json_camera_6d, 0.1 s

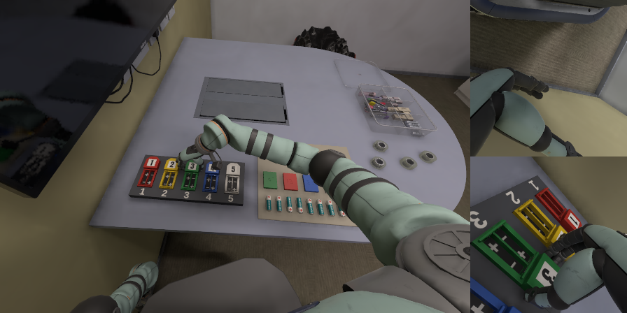R -146 40 630, -5 59 81, -100 -8 0, 40, tips 13 13 104, 18 66 105, 3 66 105. L -342 599 608, -35 78 -52, -16 -59 -79, 81, tips 13 10 103, 18 -89 104, 3 -90 105. Base. Head -17 46. Camera 1326, 5 -58 -81
{"right": {"position": [-0.146, 0.040, 0.630], "rotation": [-0.064, 0.803, -0.593, -0.997, -0.080, -0.001], "gripper": 0.040, "thumb": [0.013, 0.013, 0.104], "index": [0.018, 0.066, 0.105], "middle": [0.003, 0.066, 0.105]}, "left": {"position": [-0.342, 0.599, 0.608], "rotation": [0.924, 0.194, -0.329, -0.157, -0.592, -0.791], "gripper": 0.081, "thumb": [0.013, 0.010, 0.103], "index": [0.018, -0.089, 0.104], "middle": [0.003, -0.090, 0.105]}, "base": [0.000, 0.000, 0.000], "head": [-0.300, 0.799]}

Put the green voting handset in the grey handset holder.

{"right": {"position": [-0.147, 0.040, 0.631], "rotation": [-0.063, 0.803, -0.593, -0.997, -0.080, -0.001], "gripper": 0.025, "thumb": [0.014, 0.029, 0.101], "index": [0.018, 0.055, 0.103], "middle": [0.003, 0.061, 0.104]}, "left": {"position": [-0.342, 0.599, 0.608], "rotation": [0.924, 0.194, -0.330, -0.158, -0.591, -0.791], "gripper": 0.081, "thumb": [0.013, 0.010, 0.103], "index": [0.018, -0.089, 0.104], "middle": [0.003, -0.090, 0.105]}, "base": [0.000, 0.000, 0.000], "head": [-0.299, 0.799]}
